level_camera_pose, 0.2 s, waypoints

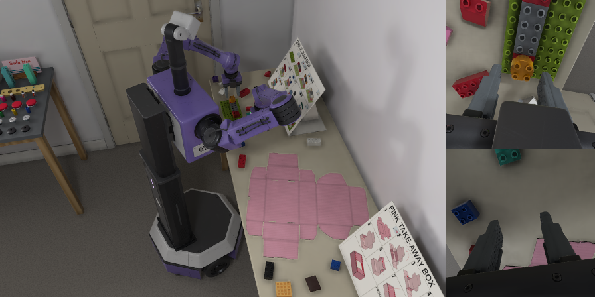R 105 1387 1366, 0 100 0, 98 0 18, 48. L -26 1409 1645, 1 100 0, -98 1 -18, 48. Base. Camera 1479, -4 74 67, 100 5 0
R526847591500600500598500518048 L494852661501600500402501482048 B500500500

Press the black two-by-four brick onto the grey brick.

L499847669500600500402500481048
